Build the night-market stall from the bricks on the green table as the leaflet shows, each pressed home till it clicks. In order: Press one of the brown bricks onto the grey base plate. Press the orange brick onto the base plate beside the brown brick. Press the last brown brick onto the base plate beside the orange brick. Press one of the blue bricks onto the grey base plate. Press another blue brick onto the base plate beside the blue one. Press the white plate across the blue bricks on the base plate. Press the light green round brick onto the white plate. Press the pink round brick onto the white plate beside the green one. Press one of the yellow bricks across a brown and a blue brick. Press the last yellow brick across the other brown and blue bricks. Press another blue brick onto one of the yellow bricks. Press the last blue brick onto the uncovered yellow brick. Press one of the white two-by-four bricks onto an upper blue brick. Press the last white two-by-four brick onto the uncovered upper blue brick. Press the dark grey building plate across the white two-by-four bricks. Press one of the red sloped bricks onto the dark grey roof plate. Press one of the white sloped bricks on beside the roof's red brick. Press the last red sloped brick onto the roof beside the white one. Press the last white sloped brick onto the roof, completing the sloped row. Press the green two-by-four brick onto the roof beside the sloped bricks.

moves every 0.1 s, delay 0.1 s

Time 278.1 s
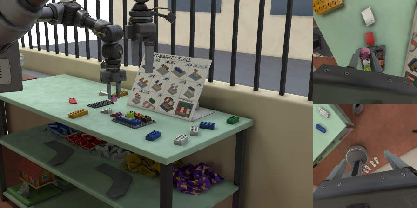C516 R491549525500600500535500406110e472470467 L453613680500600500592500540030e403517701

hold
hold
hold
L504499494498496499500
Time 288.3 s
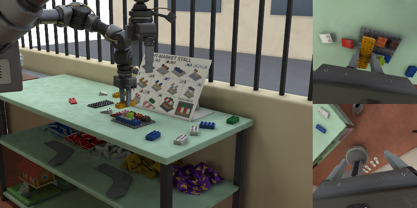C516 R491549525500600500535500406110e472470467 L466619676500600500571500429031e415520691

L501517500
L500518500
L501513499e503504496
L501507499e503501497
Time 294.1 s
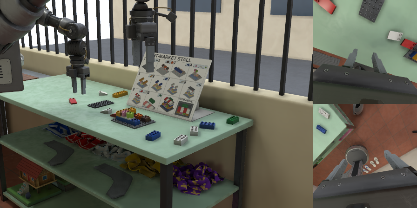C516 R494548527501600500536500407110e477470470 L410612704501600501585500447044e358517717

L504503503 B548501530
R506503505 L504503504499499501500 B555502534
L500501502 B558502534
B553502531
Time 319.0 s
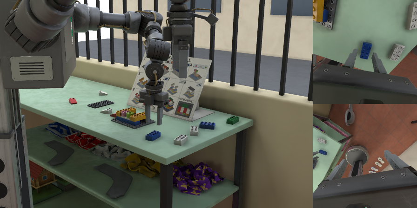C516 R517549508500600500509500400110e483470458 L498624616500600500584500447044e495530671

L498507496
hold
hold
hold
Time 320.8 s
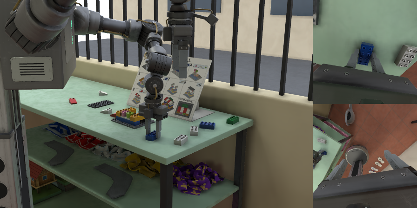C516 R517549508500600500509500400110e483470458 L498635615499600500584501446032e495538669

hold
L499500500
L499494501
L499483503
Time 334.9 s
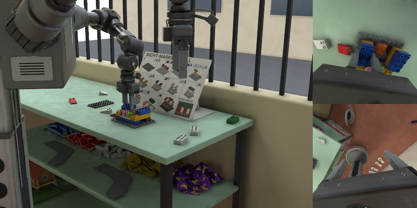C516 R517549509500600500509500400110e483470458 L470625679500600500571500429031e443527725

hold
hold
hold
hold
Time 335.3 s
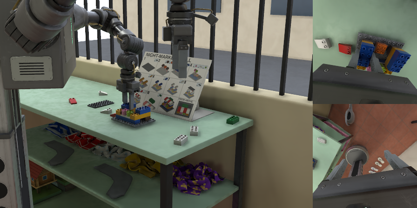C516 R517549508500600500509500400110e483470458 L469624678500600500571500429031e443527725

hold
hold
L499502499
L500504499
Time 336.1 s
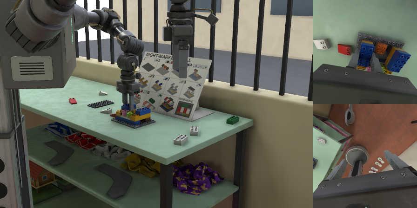C516 R517549508500600500509500400110e483470458 L469626678500600500571500429031e443527725

L500500500500500500513
L500500500
hold
hold
hold
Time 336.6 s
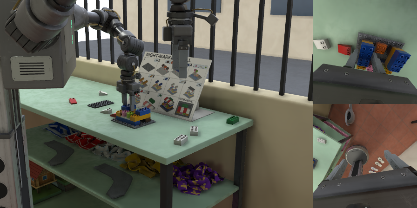C516 R517549508500600500509500400110e483470458 L469626678500600500571500429044e443527725

hold
L500494500
L500484500
L501470498
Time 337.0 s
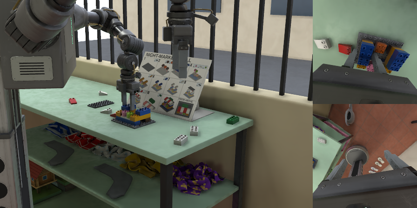C516 R517549508500600500509500400110e483470458 L469624679500600500571500429044e443527725

L503456496e500476502
Re500501500 L507453490500499500500e509469497
L513457481500497501500e523465490
L521469471500497501500e539465480
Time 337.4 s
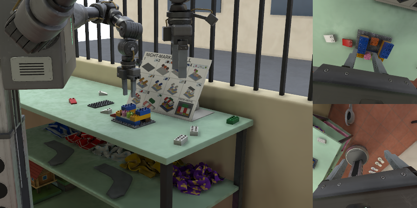C516 R516549508500600500509500400110e483470458 L472607675501600500572499430044e443518725

L528484464500496501500e549475471
L532498458500495501500e554490465
L533509455500495500500e554501460
L533515454500495500500e551505458
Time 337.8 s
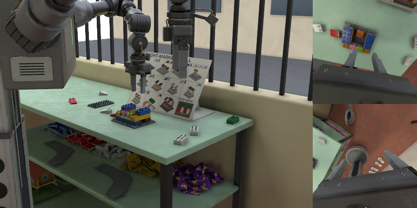C516 R517549508500600500509500400110e483470458 L485602657500600500576500436044e468508709

L533516455500495500500
L534516454499495499500
L533516454499495499500
L533516454500495500500
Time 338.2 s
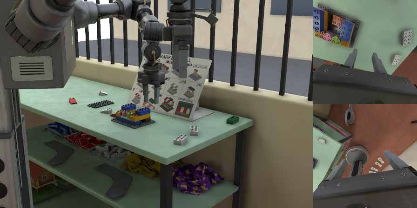C516 R517549508500600500509500400110e483470458 L498608640500600500581500441044e482511695

L534516455500495500500
L534517454500495499500e525512451
L533517455500495499500
L533518456500495499500
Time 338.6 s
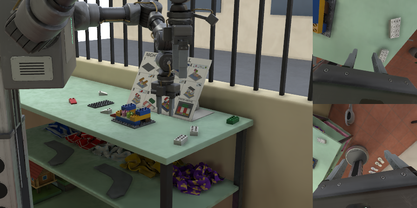C516 R517549508500600500509500400110e483470458 L514616618499600500585501448044e497519669

L531519459500495499500
L525519467500496499500
L517519478
L508514490499499499500
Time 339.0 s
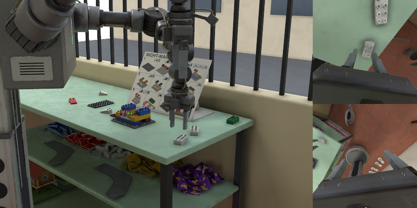C516 R517549508500600500509500400110e483470458 L524625604499600500588501453044e501526651

L503506498
hold
L500500501500500500500
hold
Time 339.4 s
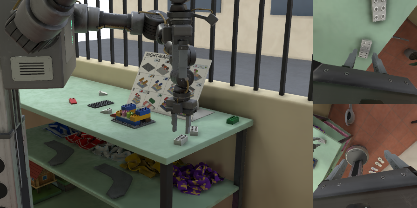C516 R517549508500600500509500400110e483470457 L525626603500600500588500453044e501528651

hold
L500506501
L500513501
L500517501500501500500
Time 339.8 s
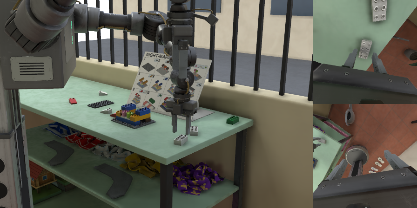C516 R517549508500600500509500400110e483470457 L525629603500600500588500453044e501530650

L500517500
L500513500
L500508500
hold
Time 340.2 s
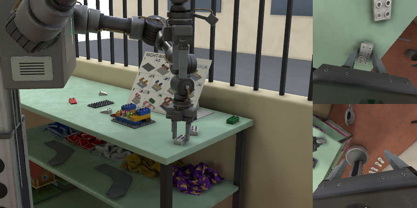C516 R517549508500600500509500400110e483470457 L525634603500600500588500452044e500533649

hold
hold
L500500500500500500460
L500500500500500500460
L500500500500500500460
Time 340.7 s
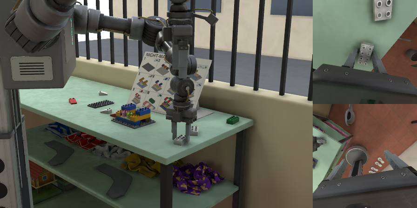C516 R517549508500600500509500400110e483470457 L525635603500600500588500452039e500534649

L500500500500500500468
hold
hold
L499494501
L498484503
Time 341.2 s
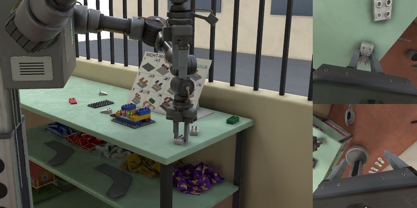C516 R517549508500600500509500400110e483470457 L525635603500600500588500452031e500534649

L493476511500501500500
L484472524500503500500
L476474536500505500500
L471479544500506500500
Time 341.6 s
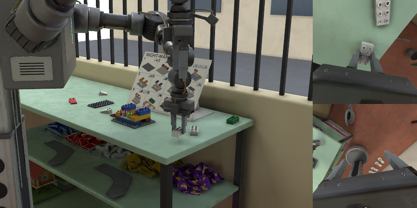C516 R517549508500600500509500400110e483470457 L522626608500600500587500450031e500527657

L469484547500507501500
L468486548500507501500
L468487547500507501500
L468487548500507501500e472486549
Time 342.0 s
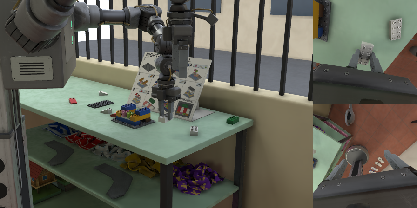C516 R517549508500600500509500400110e483470457 L510618627500600500582499442031e493521679

L468487548501507501500e470485546
L468487549501507500500e465488545
L470490546500506500500e462493542
L472494541500505500500e461496540
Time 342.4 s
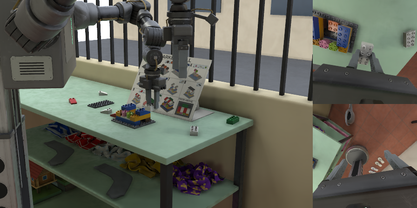C516 R517549508500600500509500400110e483470457 L496613648500600500575500434031e480516699

L479501530500504501500e472499526
L488508518500503501500e484505514
L495510508
hold
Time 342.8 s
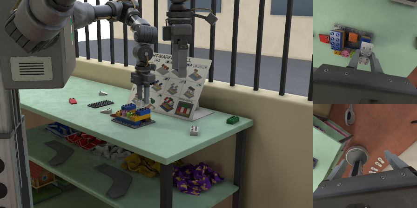C516 R516549509500600500509500400110e483470457 L487613661500600499571500429031e466516712

hold
hold
hold
L501505500
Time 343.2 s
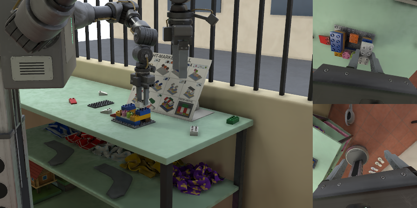C516 R517549508500600500509500400110e483470457 L486614662499600500571500429031e466517712

L501509500
L501508500
L500505500
L500504499
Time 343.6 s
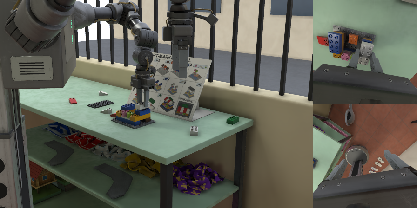C516 R517549508500600500509500400110e483470457 L487617662499600500571500429031e467519711

L500503499
L500502500
L500502500
hold
hold
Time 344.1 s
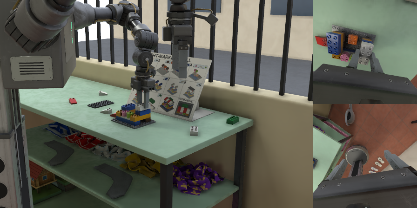C516 R516549508500600500509500400110e483470457 L487618662500600500571500429031e467519711

L500507500
L500513500
L500517500500500500500
L500518501
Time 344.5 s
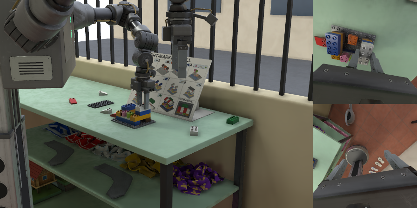C516 R516549508500600500509500400110e483470457 L487619661500600500571500429032e467520711

L500517501
L500513501
L500506501
L499500501500500500500
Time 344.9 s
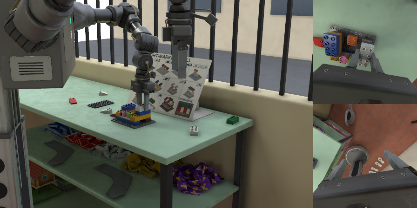C516 R516549508500600500509500400110e483470457 L487621661500600500571500429032e467522711

L500499501
hold
hold
hold
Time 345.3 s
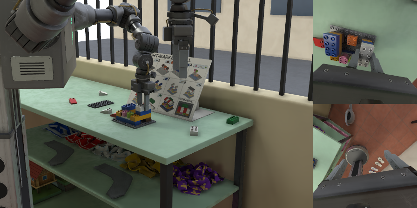C516 R517549508500600500509500400110e483470457 L487621662500600500571500429031e467522711

hold
hold
L499499500500500500513
hold
hold
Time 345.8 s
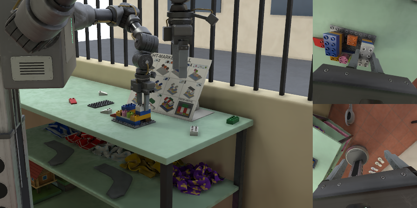C516 R517549508500600500509500400110e483470457 L487621662500600500571500429032e467522711

L500500500
L500494500
L500483500
L504473498500499500500
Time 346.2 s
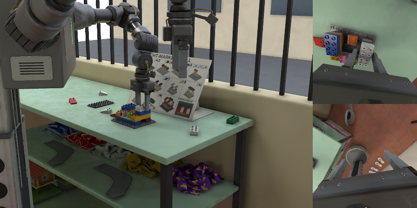C516 R517549508500600500509500400110e483470457 L487619662500600500571500429044e467519711

L509466494500496500500e505475494
L520470487500492500500
L533484479500488501500
L543498473500484501500
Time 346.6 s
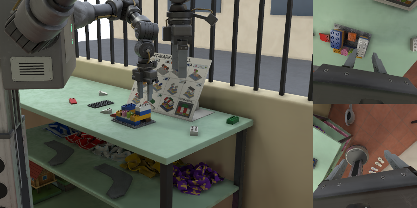C516 R516549508500600500509500400110e483470458 L492606658500600500576500435044e472511706

L547508471500482500500
L548512471500482500500
L547513471500482500500
L547513470500481499500e528510458
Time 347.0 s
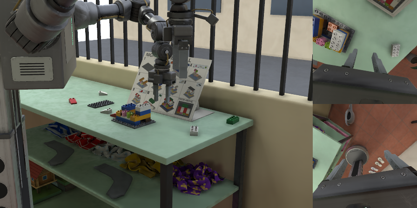C516 R517549508500600500509500400110e483470458 L510609647499600500589501454044e483514695

Re500499500 L547514470500481499500e526511455
L546517472500482499500
L542524474500484499500
L531530481500488499500
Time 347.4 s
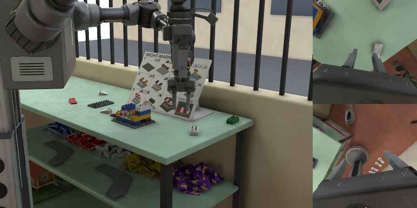C516 R517549508500600500509500400110e483470458 L532616634499600500598501483044e496522671

L517527491500494499500
L506520498500497499500
L501510501
hold
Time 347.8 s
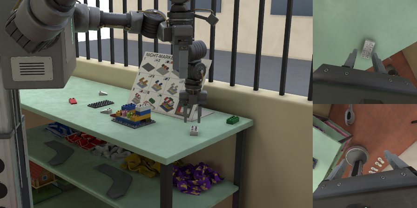C516 R517549508500600500509500400110e483470458 L538626629500600500600500492044e498528665

hold
hold
L503503499500503500500
L505506499500504500500
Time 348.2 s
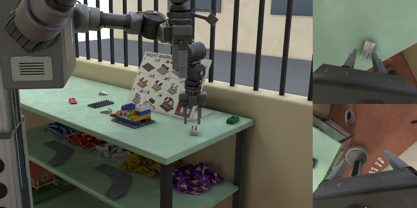C516 R517549508500600500509500400110e483470458 L539626630500600500600500491044e498528664

L505508499500504500500
L504508499500503500500
L502512499
L500516499
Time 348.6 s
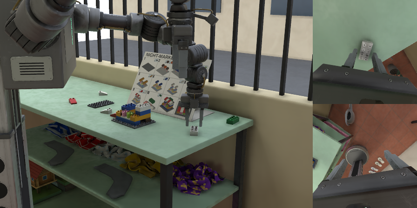C516 R517549508500600500509500400110e483470458 L541629629500600500599500486044e498530662

L500513500
L500508501
hold
L500501500
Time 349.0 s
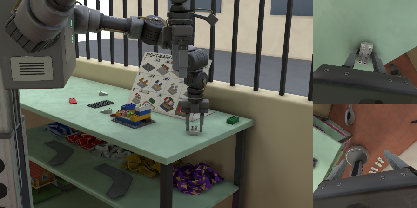C516 R517549508500600500509500400110e483470458 L541634629500600500599500486044e498534660

hold
hold
L500500500500500500460
L499500500500500500460
L499500500500500500460
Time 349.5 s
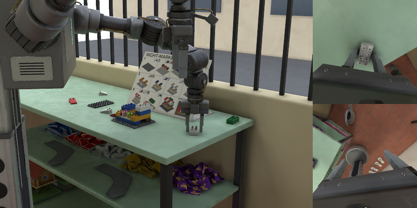C516 R517549508500600500509500400110e483470458 L541635629500600500599500486044e498534660

L500500500500500500463
hold
hold
L500498500
L500488500
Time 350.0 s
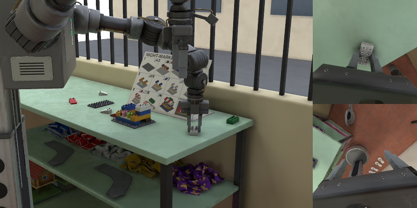C516 R517549508500600500509500400110e483470458 L541635629500600500599500486031e498534660

L500476500
L500463500
L499456500e502468508
L499460500
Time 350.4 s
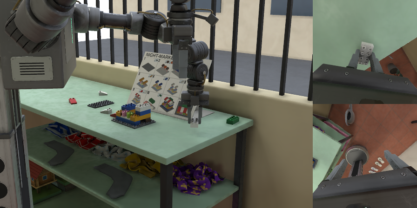C516 R517549508500600500509500400110e483470458 L541621629500600500599500486031e498524664

L500471501
L500485500
hold
hold
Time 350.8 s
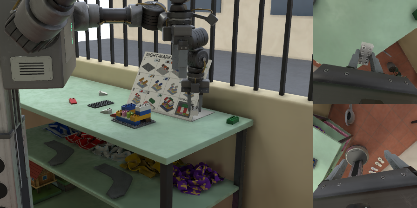C516 R516549508500600500509500400110e483470458 L541613629500600500599500486031e498519665

R500500500
B500500501
B500500511
B500500528
R500500502 L500500503 B500500546
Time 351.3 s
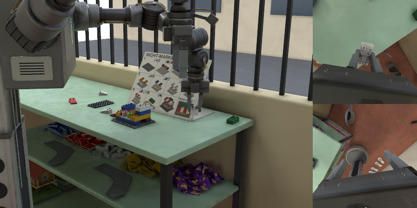C516 R517549509500600500510500400110e484470458 L540613630500600500599500487031e497519666

L499501504 B500500557
R500499504 L499501504 B500500560
R500499502 B500500557
B500500546
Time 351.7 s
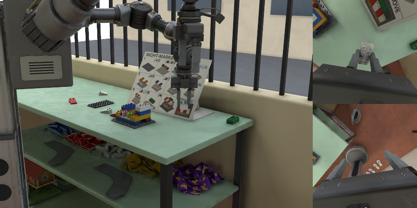C516 R526549533500600500527500404110e505470478 L527613656500600499600500505031e476519685

L500499497 B500500529
R500500497
R500500496 L501499497
hold
